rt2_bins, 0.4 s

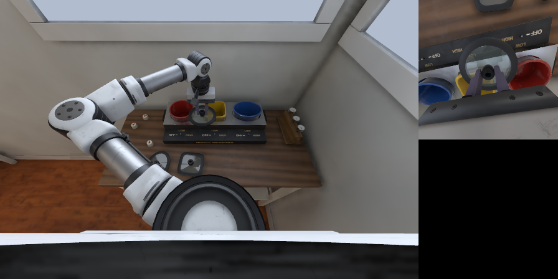R 706 33 972, -1 -1 -100, -1 100 -1, 27. Base. Head 0 57. Camera 240 0 1455, 54 0 -84, 0 -100 0

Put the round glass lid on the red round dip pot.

0 170 188 135 127 127 128 255 128 128 128 128 128
